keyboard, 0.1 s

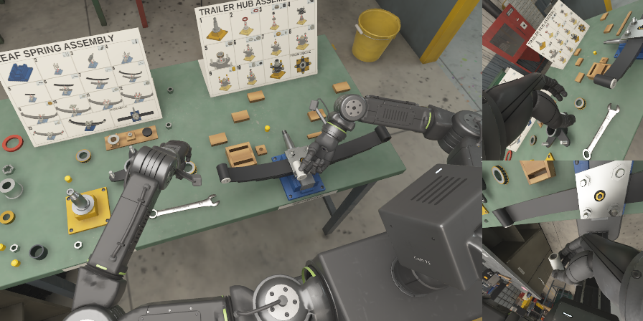R 177 779 403, -60 -5 -80, -3 100 -4, 13, tips 13 25 105, 20 51 106, 5 51 105, -8 35 51, -18 34 45. L -119 755 396, 0 100 0, -14 0 -99, 36, tips 12 -15 104, 20 -64 105, 6 -63 105, -8 -34 56, -18 -33 50. Base. Camera 988, 3 88 48, 100 -3 0

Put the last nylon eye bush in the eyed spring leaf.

R> x13 B 0 -31 0.0
